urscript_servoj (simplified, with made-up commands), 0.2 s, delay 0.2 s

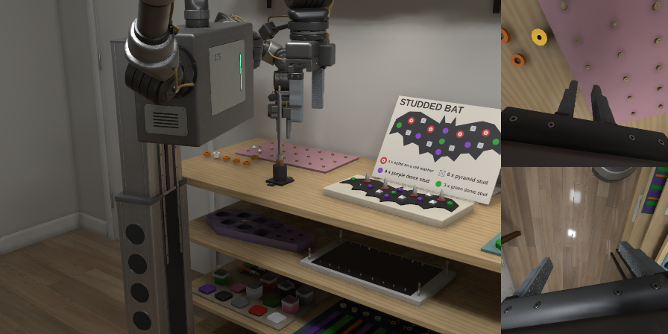R joints -27 142 34 98 -77 43 131, 477 -416 451, 0 0 -100, 0 100 0, 110. L joints 79 128 -109 106 -62 -1 15, 42 681 102, 0 -1 -100, 79 61 -1, 24. Torso joints 783. Base. Camera 804 -1465 679, -37 88 -29, 92 38 -2
right: servoj([-0.4689, 2.4786, 0.5921, 1.7084, -1.3424, 0.7568, 2.2850])
right: rq_move(0)
left: servoj([1.3822, 2.2287, -1.8967, 1.8555, -1.0862, -0.0110, 0.2571])
left: rq_move(200)
set_torso([0.783])
set_base([0.000, 0.000, 0.0000])

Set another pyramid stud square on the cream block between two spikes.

right: servoj([-0.4686, 2.4801, 0.5920, 1.7068, -1.3436, 0.7586, 2.2838])
left: servoj([1.3440, 2.2978, -1.9729, 1.6008, -1.0009, 0.1335, -0.1329])
left: rq_move(193)
set_torso([0.782])
set_base([0.000, 0.000, -0.0001])
